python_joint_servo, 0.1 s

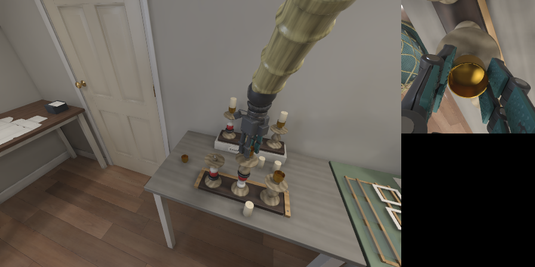R joints 158 -14 9 112 14 -44 140, 651 -52 278, 0 0 -100, 69 -72 0, 39. Torso joints 609. Base. Camera 135 20 695, 79 19 -58, 23 -97 0
arm.servo_j([2.757, -0.253, 0.161, 1.958, 0.238, -0.772, 2.451])
arm.gripper.move(0.039)
torso.move(0.609)
base.move(0.000, 0.000, 0.000)

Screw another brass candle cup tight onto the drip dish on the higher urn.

arm.servo_j([2.754, -0.245, 0.169, 1.957, 0.222, -0.771, 2.789])
arm.gripper.move(0.049)
